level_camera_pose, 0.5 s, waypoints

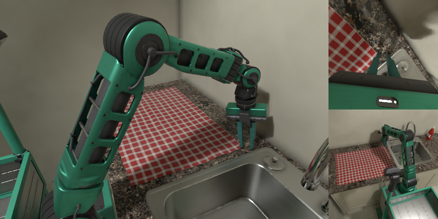R 293 513 578, 15 99 -8, 87 -17 -46, 26. Camera 1444, -3 51 86, 100 5 0
R573628395515599492587483454026

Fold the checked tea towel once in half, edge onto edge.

R566614410515599502591487461029
